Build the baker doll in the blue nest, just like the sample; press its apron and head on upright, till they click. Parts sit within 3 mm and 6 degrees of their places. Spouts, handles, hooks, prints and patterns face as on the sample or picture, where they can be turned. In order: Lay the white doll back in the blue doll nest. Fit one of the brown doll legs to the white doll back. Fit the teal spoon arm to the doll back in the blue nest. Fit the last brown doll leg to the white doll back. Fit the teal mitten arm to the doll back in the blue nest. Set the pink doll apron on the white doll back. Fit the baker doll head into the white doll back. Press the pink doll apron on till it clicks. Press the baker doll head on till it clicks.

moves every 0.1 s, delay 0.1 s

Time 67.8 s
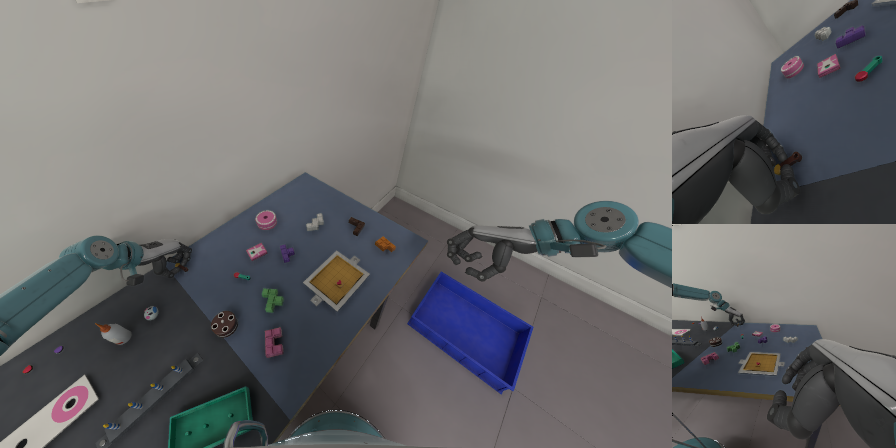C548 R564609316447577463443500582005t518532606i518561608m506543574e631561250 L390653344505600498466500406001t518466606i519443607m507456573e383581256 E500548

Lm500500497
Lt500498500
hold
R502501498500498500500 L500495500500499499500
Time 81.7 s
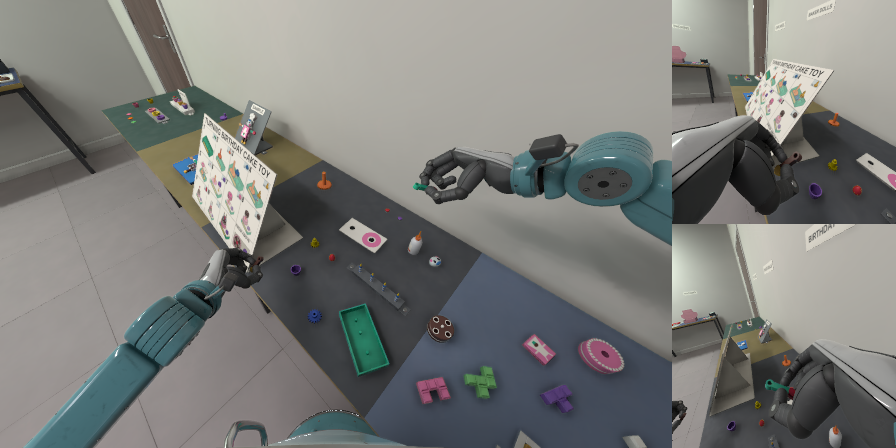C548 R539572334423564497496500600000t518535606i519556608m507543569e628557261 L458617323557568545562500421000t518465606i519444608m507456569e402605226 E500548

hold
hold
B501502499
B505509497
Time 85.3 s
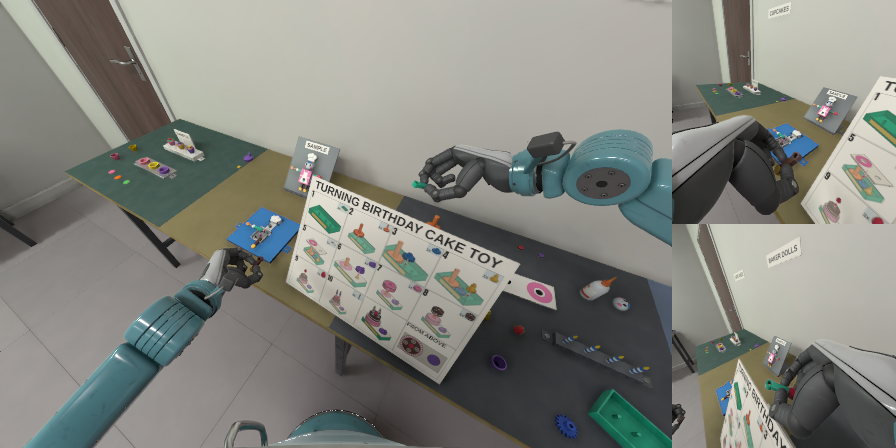C548 R539571334423564497496500600000t518535606i519556608m507543569e628557261 L458617323557568545562500421000t518465606i519444608m507456569e402605226 E500548

B522553486
B520549487
Ri500498499 B518543489
B515536491
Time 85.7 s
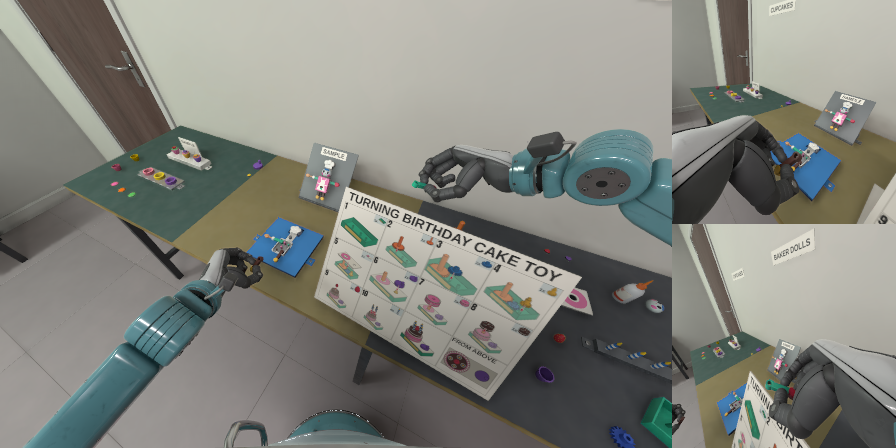C548 R539571334423564497496500600000t518535606i519556608m507543569e628557261 L458617323557568545562500421000t518465606i519444608m507456569e402605226 E500548

B512529493
B508522495
B505514497
hold
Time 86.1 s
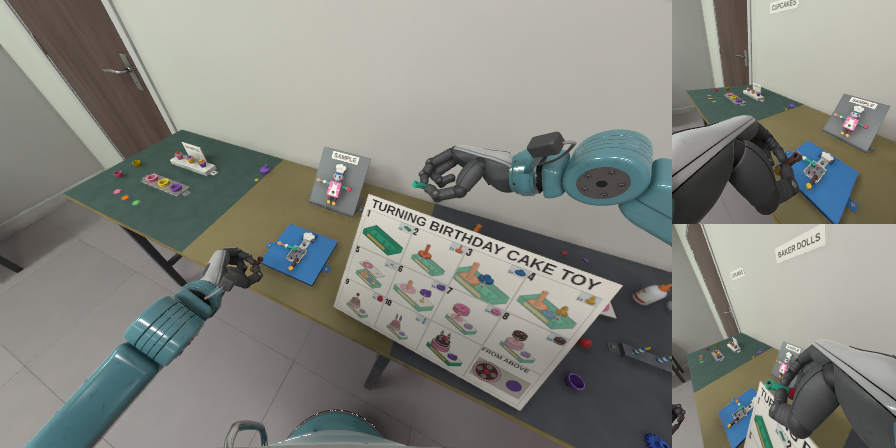C548 R539571334423564497496500600000t518535606i519556608m507543569e628557261 L458617323557568545562500421000t518465606i519444608m507456569e403605226 E500548

hold
hold
hold
hold
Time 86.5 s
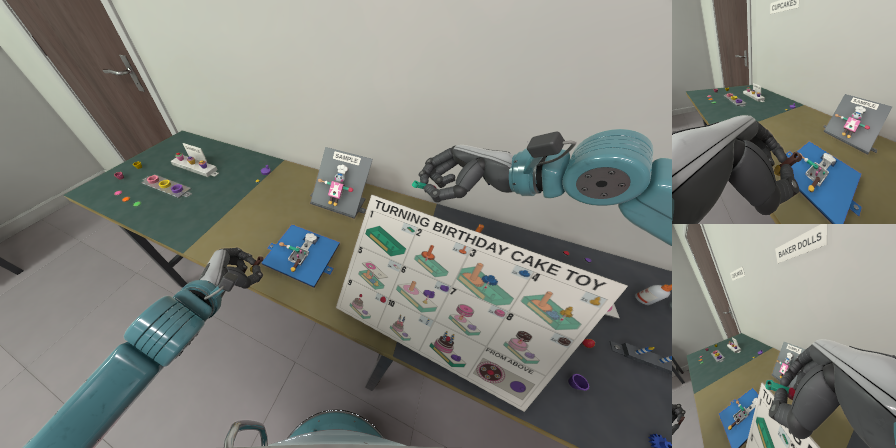C548 R539571335423564497496500600000t518535606i519556608m507543569e628557262 L458616323557568545562500421000t518465606i519444608m507456569e402605226 E500548

hold
hold
L501503504498498503500
L503506509496496505500
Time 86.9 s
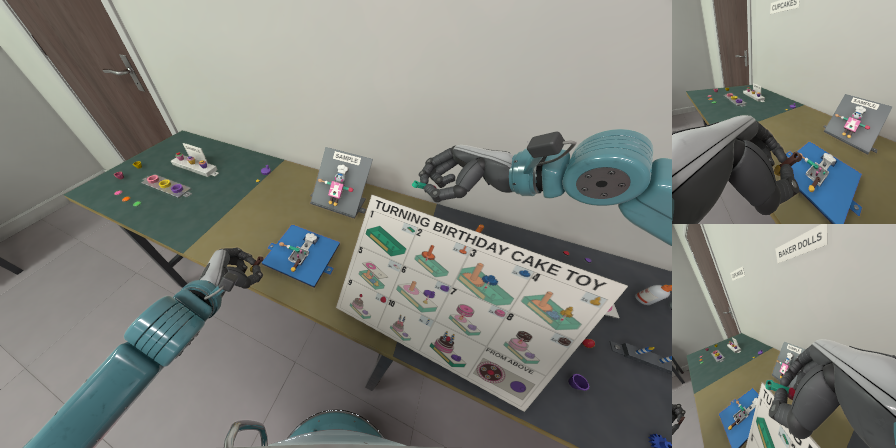C548 R539571335423564497496500600000t518535606i519556608m507543569e628557262 L458617323557568545562500421000t518465606i519444608m507456569e402605226 E500548

L505508515493495508500
L506509519491494510500
L506508523490492511500
L507508524489492511500
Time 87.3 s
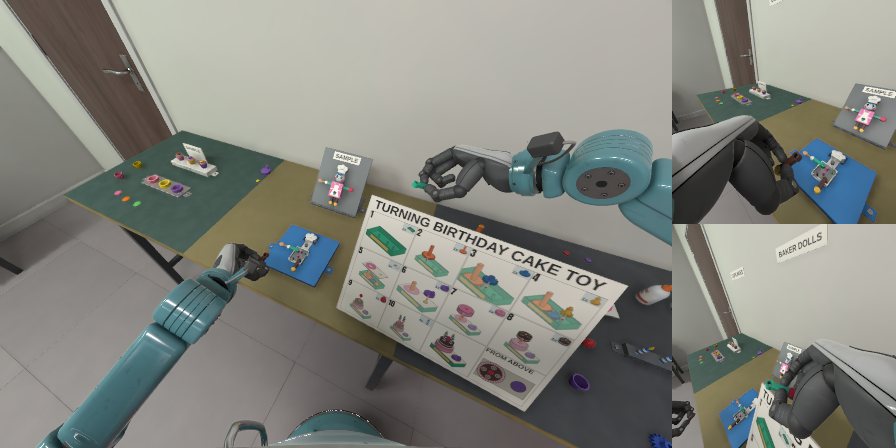C548 R539571335423564497496500600000t518535606i519556608m507543569e628557262 L459620328546578542567500426000t518465606i519444608m507456569e410609236 E500548

L507508525489492511500
L507508526489492511500
L507508526488492511500e530492543
L508509525487492511500e529488542
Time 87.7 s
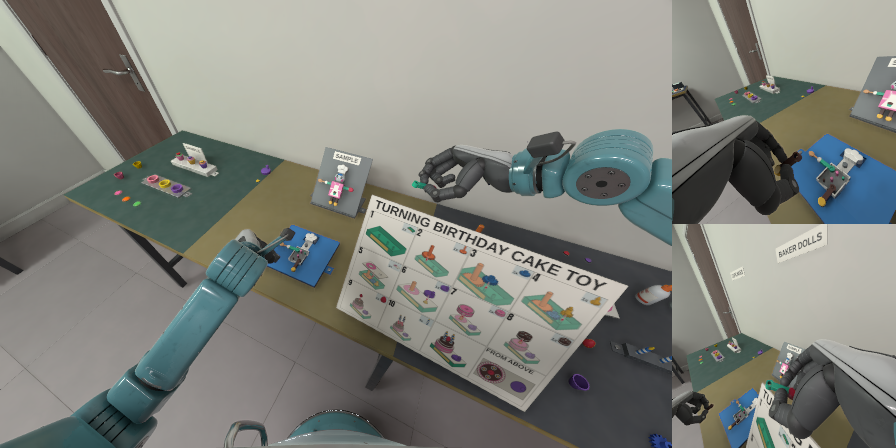C548 R539571335423564497496500600000t518535606i519556608m507543569e628557262 L461624339528590533576500434000t518465606i519444608m507456569e424610253 E500548

L508510524488491510500e530486538
L509513522488491509500
L510517515487492509500
L510521506486492509500
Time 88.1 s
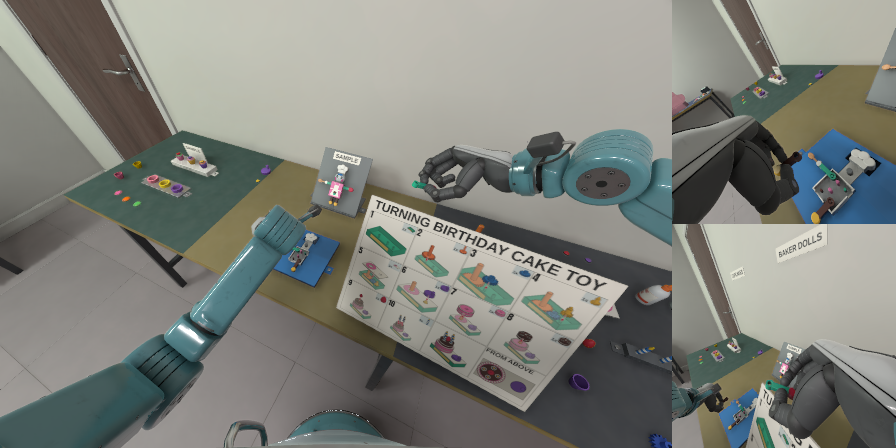C548 R539571335423564497496500600000t518535606i519556608m507543569e628557262 L464629348511598518583501444000t518465606i519444608m507456569e437605270 E500548

L508522497486492508500
L507522491487492507500e519488514
L505521490488493507500e513487514
L503519492489493506500e511486514
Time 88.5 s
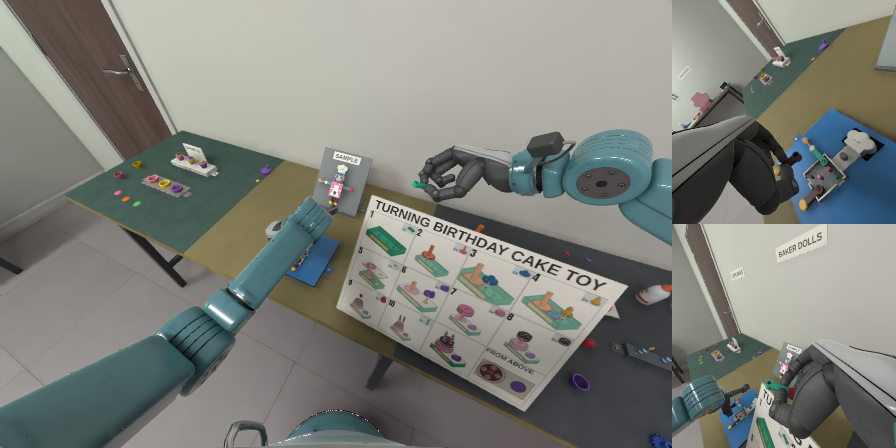C548 R539571335423564497496500600000t518535606i519556608m507543569e628557262 L467638347498600498589501454000t518465606i519444608m507456569e448599277 E500548

L501515495490494504500e511487512
L501511497493496502500e509489509
L500506499496498501500e505494505
L500502500e502498502
